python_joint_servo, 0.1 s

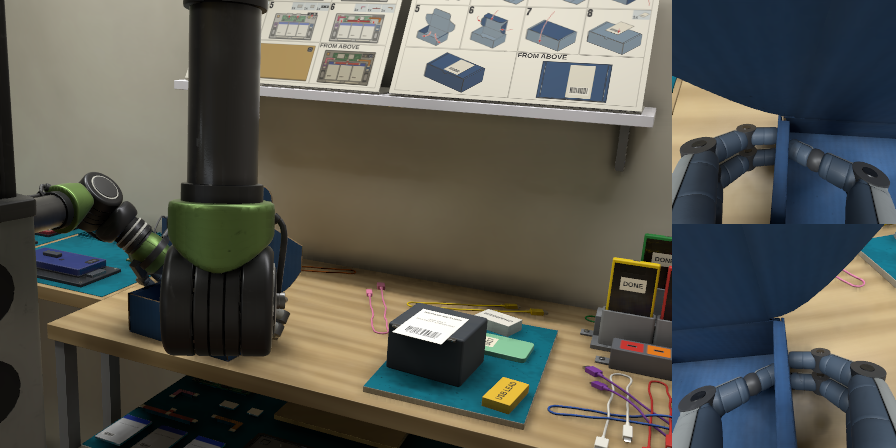R joints -38 -17 99 27 -27 88, 448 23 844, 74 4 -67, 6 -100 0, 4, tips 0 -9 128, 12 11 129, -12 11 129. L joints 13 -22 111 46 -69 56, 441 222 854, 58 8 -81, 6 -100 -6, 4, tips 0 10 128, 12 -12 130, -12 -11 130. Torso joints 705. Base. Camera -442 -692 1308, 81 53 -24, 56 -83 5
right.servo_j([-0.668, -0.289, 1.726, 0.471, -0.463, 1.541])
right.gripper.move(0.004)
right.move_thumb(0.000, -0.009, 0.128)
right.move_index(0.012, 0.011, 0.129)
right.move_middle(-0.012, 0.011, 0.129)
left.servo_j([0.231, -0.390, 1.935, 0.807, -1.208, 0.982])
left.gripper.move(0.004)
left.move_thumb(0.000, 0.010, 0.128)
left.move_index(0.012, -0.012, 0.130)
left.move_middle(-0.012, -0.011, 0.130)
torso.move(0.705)
base.move(0.000, 0.000, 0.000)

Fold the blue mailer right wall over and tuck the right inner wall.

right.servo_j([-0.676, -0.284, 1.687, 0.472, -0.417, 1.528])
right.gripper.move(0.000)
right.move_thumb(0.000, 0.007, 0.114)
right.move_index(0.012, -0.003, 0.122)
right.move_middle(-0.012, -0.002, 0.122)
left.servo_j([0.232, -0.389, 1.933, 0.809, -1.209, 0.979])
left.gripper.move(0.000)
left.move_thumb(0.000, 0.000, 0.121)
left.move_index(0.012, -0.002, 0.124)
left.move_middle(-0.012, -0.001, 0.125)
